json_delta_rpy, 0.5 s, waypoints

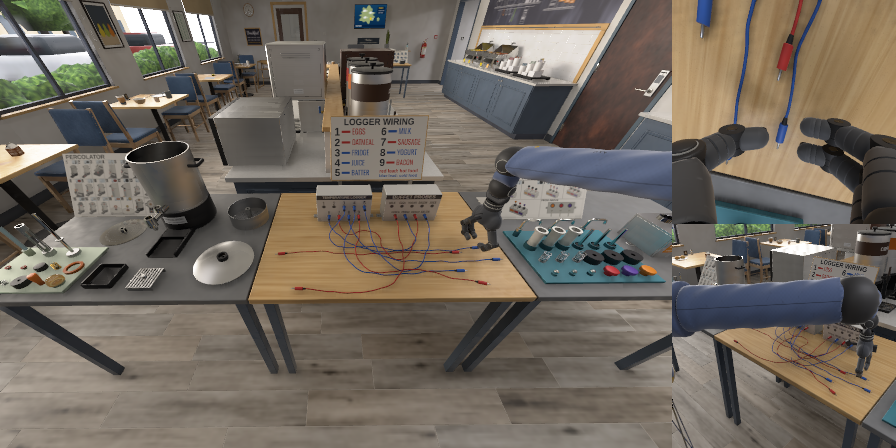R 830 -571 39, 1 -3 -100, 97 26 0, 31, tips 0 -28 159, 15 26 160, -15 26 160. Base. Camera 142 -8 712, 77 1 -64, 0 -100 -1

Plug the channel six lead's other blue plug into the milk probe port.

{"arm": {"position": {"x": -1.5, "y": -0.9, "z": -4.1}, "rotation": {"roll": 0.0, "pitch": -0.2, "yaw": 0.2}, "thumb": {"thumb_x": 0.0, "thumb_y": 0.1, "thumb_z": 0.0}, "index": {"index_x": 0.0, "index_y": 0.1, "index_z": -0.1}, "middle": {"middle_x": 0.0, "middle_y": 0.5, "middle_z": -0.1}}}
